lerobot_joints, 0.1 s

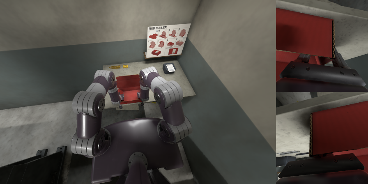R joints -16 48 49 86 15 -41 1, 475 -110 26, 61 0 -80, 0 100 0, 13. L joints -15 51 42 93 12 -42 2, 475 112 31, 60 -1 -80, 2 100 0, 65. Torso joints 798. Base. Camera 9 -10 862, 50 -7 -86, -14 -99 0
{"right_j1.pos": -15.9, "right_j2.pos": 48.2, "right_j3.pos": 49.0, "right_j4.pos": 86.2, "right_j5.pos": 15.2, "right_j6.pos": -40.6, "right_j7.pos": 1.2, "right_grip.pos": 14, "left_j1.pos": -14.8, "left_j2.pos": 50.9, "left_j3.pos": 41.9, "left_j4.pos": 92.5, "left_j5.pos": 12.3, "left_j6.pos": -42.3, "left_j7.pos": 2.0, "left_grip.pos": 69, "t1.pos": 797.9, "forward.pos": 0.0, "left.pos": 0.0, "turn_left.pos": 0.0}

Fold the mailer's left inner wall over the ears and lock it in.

{"right_j1.pos": -16.3, "right_j2.pos": 49.3, "right_j3.pos": 49.7, "right_j4.pos": 85.2, "right_j5.pos": 15.4, "right_j6.pos": -43.3, "right_j7.pos": 1.6, "right_grip.pos": 4, "left_j1.pos": -14.8, "left_j2.pos": 50.9, "left_j3.pos": 41.8, "left_j4.pos": 92.6, "left_j5.pos": 12.5, "left_j6.pos": -42.1, "left_j7.pos": 1.7, "left_grip.pos": 69, "t1.pos": 797.4, "forward.pos": 0.0, "left.pos": 0.1, "turn_left.pos": 0.0}
